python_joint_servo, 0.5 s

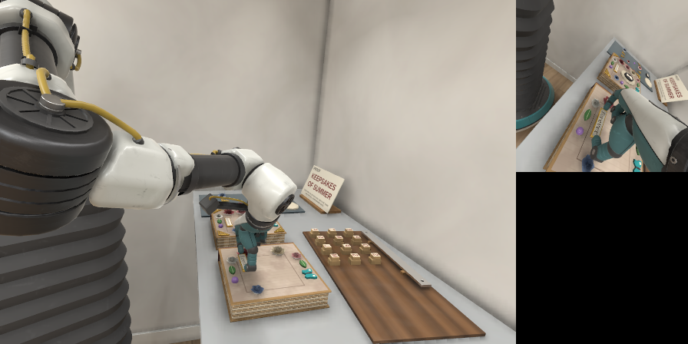R joints -20 65 115 89 -57 -54, 324 -344 69, 0 0 -100, 42 91 1, 36, tips 15 12 112, 16 81 113, 6 45 63, -10 43 56, -22 41 51. Torso joints 462. Base. Camera -6 -769 398, 62 75 -23, 77 -63 5
arm.servo_j([-0.340, 1.133, 2.002, 1.551, -0.991, -0.936])
arm.gripper.move(0.036)
arm.move_thumb(0.015, 0.012, 0.112)
arm.move_index(0.016, 0.081, 0.113)
arm.move_middle(0.006, 0.045, 0.063)
arm.move_ring(-0.010, 0.043, 0.056)
arm.move_little(-0.022, 0.041, 0.051)
torso.move(0.462)
base.move(0.000, 0.000, 0.000)

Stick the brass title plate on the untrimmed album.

arm.servo_j([-0.274, 0.986, 1.937, 1.453, -1.113, -0.990])
arm.gripper.move(0.021)
arm.move_thumb(0.016, 0.029, 0.109)
arm.move_index(0.017, 0.064, 0.108)
arm.move_ring(-0.010, 0.042, 0.057)
